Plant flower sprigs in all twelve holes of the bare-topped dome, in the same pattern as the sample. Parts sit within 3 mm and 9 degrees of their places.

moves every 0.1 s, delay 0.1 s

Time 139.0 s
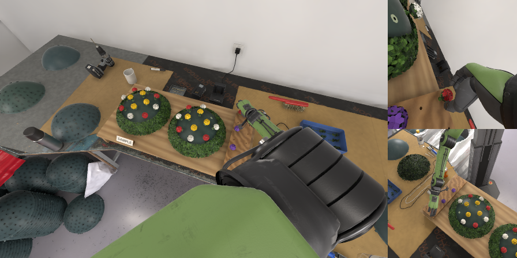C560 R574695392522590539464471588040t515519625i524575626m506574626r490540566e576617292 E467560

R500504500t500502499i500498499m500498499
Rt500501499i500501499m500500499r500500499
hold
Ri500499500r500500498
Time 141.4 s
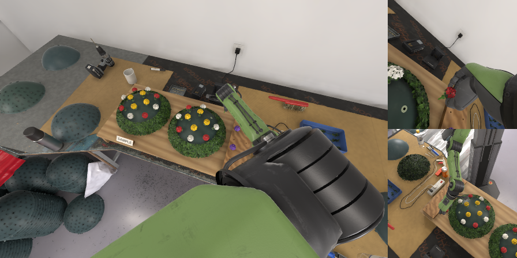C560 R547677386512599490540504591025t515527624i524566625m507567625r490540564e562620300 E467560

R480498494491516505500
R481500494491516504500
R482503495492516504500
R485506495493515503500
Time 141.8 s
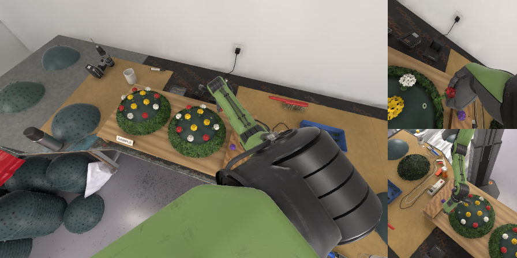C560 R538676383501597476560518578025t515527624i524566625m507567625r490540564e552619306 E467560

R490508495495510502500
R493508496
R497505498500501501500
hold
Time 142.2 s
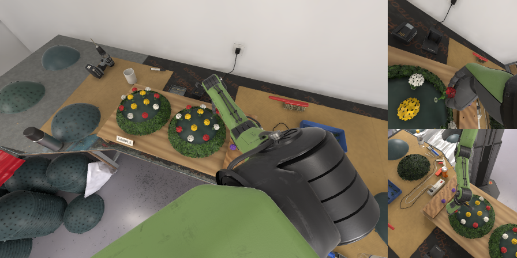C560 R533679380493595470570526567025t515527624i524566625m507567625r490540564e546619308 E467560

hold
hold
R500501500
R500503500500499500500
R499503499
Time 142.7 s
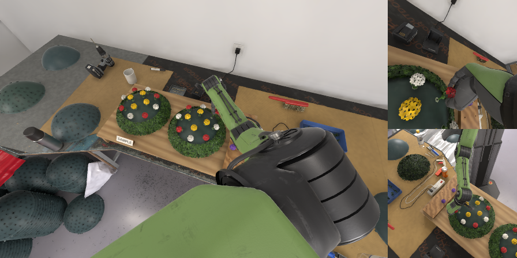C560 R533679380493595470570526567025t515527624i524566625m507567625r490540564e546619308 E467560

R499503499501498500500
R499503499
R499503499501499500500
R498503499501499501500
